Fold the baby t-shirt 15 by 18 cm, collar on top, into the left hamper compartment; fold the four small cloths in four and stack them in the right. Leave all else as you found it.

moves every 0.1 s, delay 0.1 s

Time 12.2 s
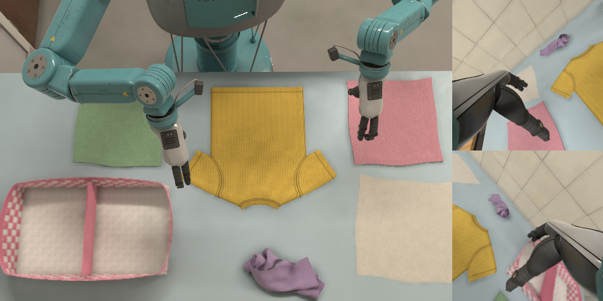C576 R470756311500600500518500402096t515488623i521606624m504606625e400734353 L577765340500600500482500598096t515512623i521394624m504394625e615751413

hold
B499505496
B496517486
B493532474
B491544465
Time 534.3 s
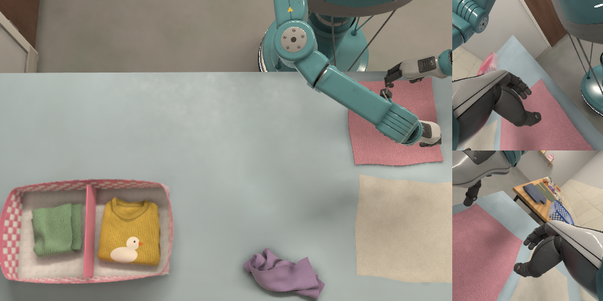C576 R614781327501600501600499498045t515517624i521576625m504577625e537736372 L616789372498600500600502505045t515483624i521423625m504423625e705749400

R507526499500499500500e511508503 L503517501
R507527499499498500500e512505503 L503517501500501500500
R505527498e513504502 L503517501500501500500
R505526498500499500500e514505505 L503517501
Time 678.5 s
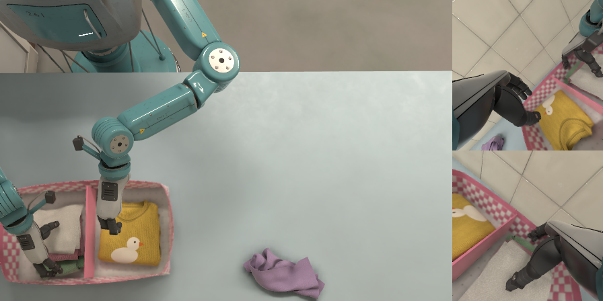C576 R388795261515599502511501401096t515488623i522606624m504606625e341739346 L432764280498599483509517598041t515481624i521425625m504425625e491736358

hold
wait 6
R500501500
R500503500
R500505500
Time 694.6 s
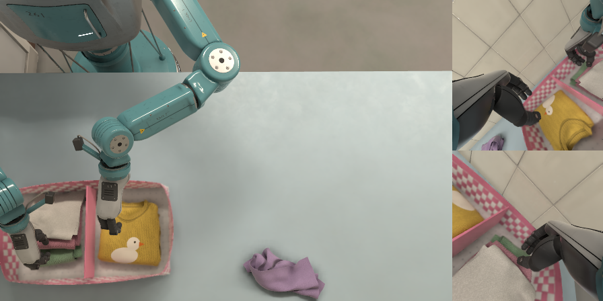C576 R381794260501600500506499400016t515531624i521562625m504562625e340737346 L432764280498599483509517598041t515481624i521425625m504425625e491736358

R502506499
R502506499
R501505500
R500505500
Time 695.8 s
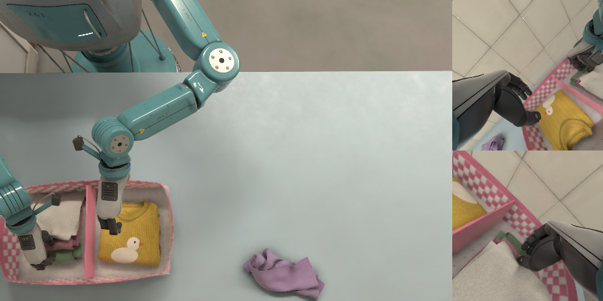C576 R382801260501600499507499400015t515532624i521562625m504562625e344740348 L432764280498599483509517598041t515481624i521425625m504425625e491736358

R500506500
R501505500t500499500
R500499500
Rt500498500
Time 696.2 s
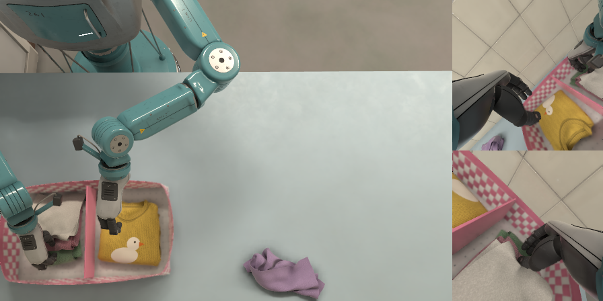C576 R382802260501600499507499400015t515532624i521562625m504562625e346741348 L432764280498599483509517598041t515481624i521425625m504425625e491736358

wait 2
Rt500498501
hold
R500499499
R500495500
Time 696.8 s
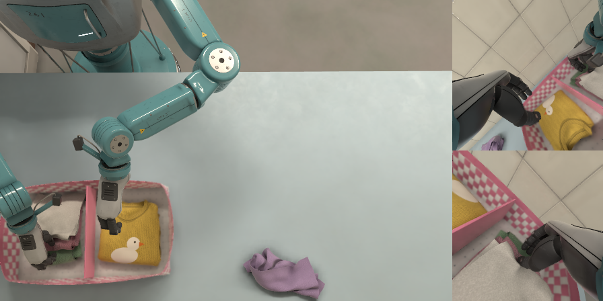C576 R382802260501600499507499400015t515532624i521562625m504562625e345741348 L432764280498599483509517598041t515481624i521425625m504425625e491736358

R501490500
R500486500
R500485500
R500488500t500500499
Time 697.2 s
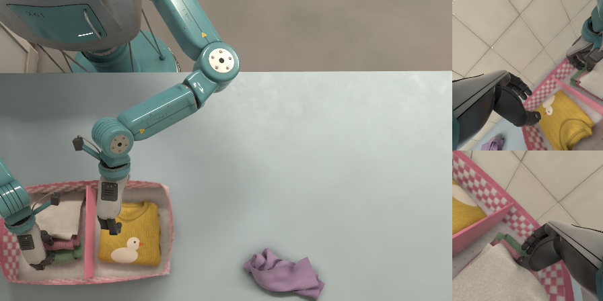C576 R382798260501600499506499400017t515531625i521562625m504562625e343739347 L432764280498599483509517598041t515481624i521425625m504425625e491736358

R500492500t500501500
Rt500501500
hold
hold
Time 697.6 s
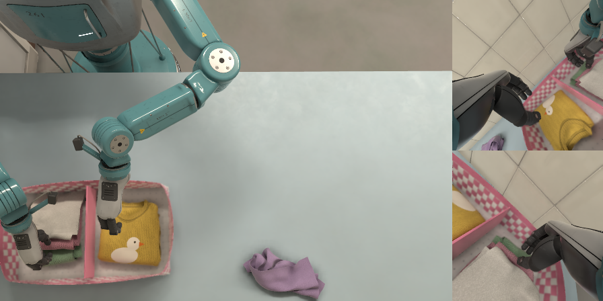C576 R382794260501600499506499400016t515531625i521562625m504562625e341738346 L432764280498599483509517598041t515481624i521425625m504425625e491736358

hold
R499500500 L499500500
R498500500 L498500500 B500502500
R496500500 L496500500 B501504500
R496500501 L496500501 B501505500
R494501501 L494500501 B501506500
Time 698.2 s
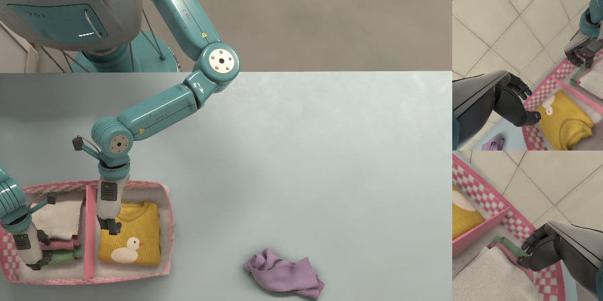C576 R382794260501600499506499400016t515531625i521562625m504562625e340738346 L432764280498599483509517598041t515481624i521425625m504425625e491736357

R492500501 L491500501 B501507500
R491500501 L491500501 B501508500
R490500501 L491500501 B501509500
R489500501 L489500502 B501510500
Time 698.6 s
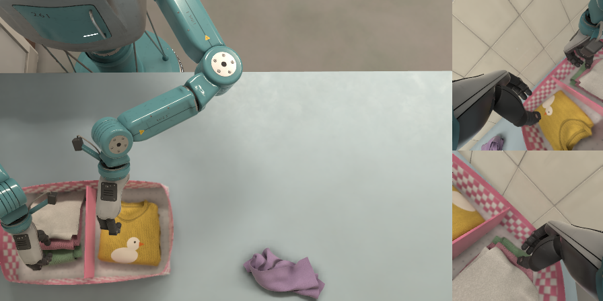C576 R382794260501600499506499400016t515531625i521562625m504562625e338739345 L432764280498599484508517598041t515481624i521425625m504425625e493737355

R488500502 L488500502 B501511500
R487500502 L487500502 B502513500
R486500502 L486500502 B502514500
R486501502 L486500501 B502514500
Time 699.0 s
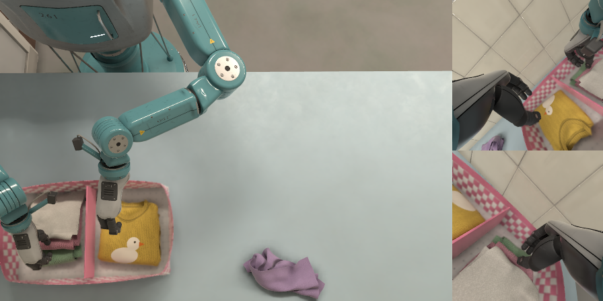C576 R382794260501600499506499400016t515531625i521562625m504562625e337740344 L432764280498599483509517598041t515481624i521425625m504425625e495737352

R484501502 L485500502 B502514500
R483500502 L483500502 B502515500
R484500502 L484500502 B502515500
R484499502e482498502 L484500502 B502516500
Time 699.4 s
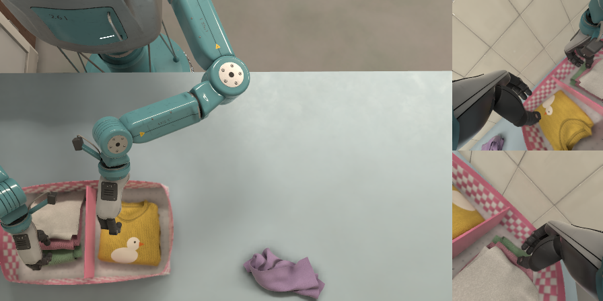C576 R382794260501600499506499400016t515531625i521562625m504562625e337740344 L432764280498599483509517598041t515481624i521425625m504425625e496737350

R483500502e483496502 L483500502 B502516500
R483500502e484499503 L483500502 B502516500
R483500502e484501504 L483500502 B502516500
R483500502e485500504 L483500503 B502516500
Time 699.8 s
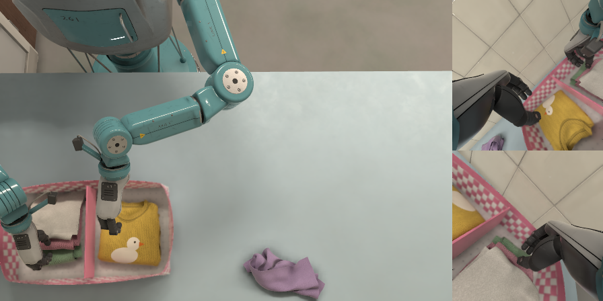C576 R382794260501600499507499400016t515531625i521562625m504562625e337740344 L432764280498599483508517598041t515481624i521425625m504425625e498738346

R483500502 L483500502 B503516500
R483500502 L483500502 B503515500
R484501502 L484501502 B502515500
R485500502 L484500502e489496496 B502515500
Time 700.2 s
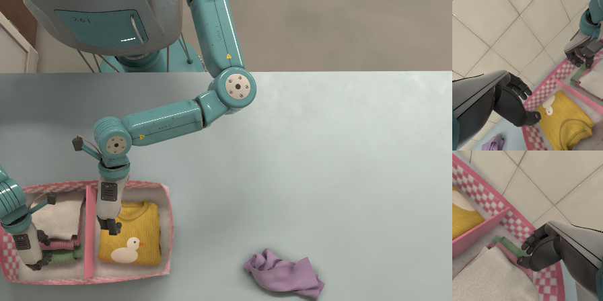C576 R382794260501600499506499400016t515531625i521562625m504562625e338740345 L432764280498599483508517598041t515481624i521425625m504425625e500738343

R486499503 L486499503 B502514500
R486500502 L487500502 B501513500
R486500501 L487500502 B501512500
R488500502 L488500502 B502511500
